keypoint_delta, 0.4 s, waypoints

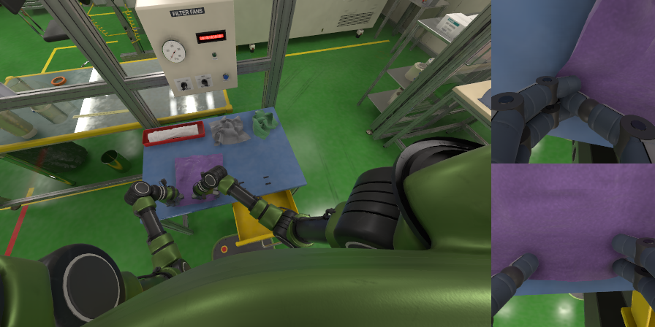R -196 846 255, -4 100 0, 97 4 24, 64, tips 0 -39 145, 12 41 146, -12 42 146. L -347 848 229, 0 100 0, 92 0 40, 0, tips 0 -2 141, 12 -2 144, -12 0 145. Base. Camera 1664, 0 88 47, 100 0 0

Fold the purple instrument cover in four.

R508503501504500502495500499t500500500i500501501m500498501 L500502500499500499499500499t500484490i500514493m500516491 B500500500
